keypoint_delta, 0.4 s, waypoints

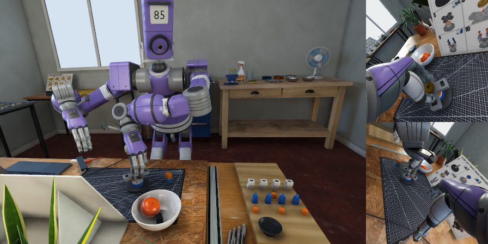R -408 309 711, -1 100 0, 63 1 -77, 96, tips 15 -12 123, 21 106 124, 4 106 125, -13 107 122. L -193 389 635, 0 100 0, -56 0 83, 39, tips 15 -20 125, 24 -74 126, 7 -74 126, -10 -40 66. Base. Camera 479, -1 32 95, 100 4 0

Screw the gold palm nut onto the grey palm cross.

R500500500t500500500i500500500m500500500r500500500 L500500500509500486491500514t500492500i500510500m500510500r500500500 B500500500
